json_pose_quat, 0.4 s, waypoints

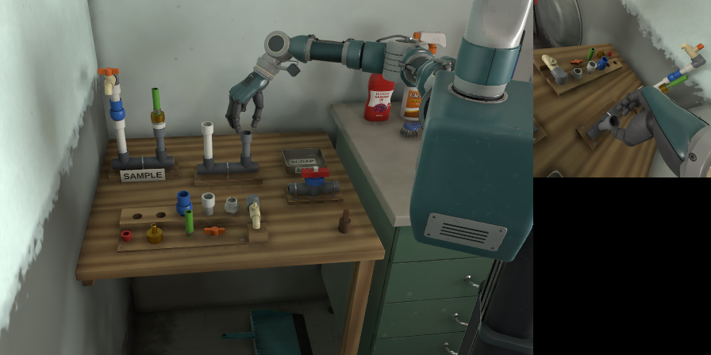R 555 -423 168, -1 0 -100, 67 74 0, 32, tips 16 26 125, 24 75 127, 6 71 128, -10 40 66, -21 39 60. Base. Camera 131 734 793, 25 -80 -54, -95 -32 3
{"arm": {"position": [0.555, -0.423, 0.168], "rotation": [0.005, -0.362, -0.932, 0.000], "gripper": 0.032, "thumb": [0.016, 0.026, 0.125], "index": [0.024, 0.075, 0.127], "middle": [0.006, 0.071, 0.128], "ring": [-0.010, 0.040, 0.066], "little": [-0.021, 0.039, 0.060]}, "base": [0.000, 0.000, 0.000]}

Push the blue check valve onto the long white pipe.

{"arm": {"position": [0.555, -0.421, 0.174], "rotation": [0.000, -0.358, -0.934, 0.002], "gripper": 0.019, "thumb": [0.015, 0.029, 0.124], "index": [0.024, 0.064, 0.126], "middle": [0.006, 0.064, 0.126]}}
